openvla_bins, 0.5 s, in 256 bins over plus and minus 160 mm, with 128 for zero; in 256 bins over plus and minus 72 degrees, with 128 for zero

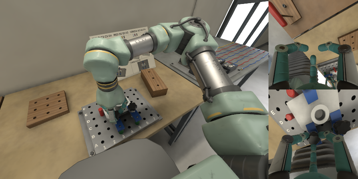R -77 97 426, 0 73 68, 91 28 -30, 30, tips 0 -22 146, 20 12 146, -20 12 146. L -513 149 212, 0 73 69, -54 -58 61, 30, tips 0 23 133, 20 -12 132, -20 -12 132. Base. Head -22 43. Camera 469, 0 -73 -68

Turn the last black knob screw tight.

128 128 128 128 201 197 27 128 123 132 134 131 134 122 131 134 128 128 128 128 128 128 54 128 128 128 128 128 128 128 128 128 128 128 128 128 128
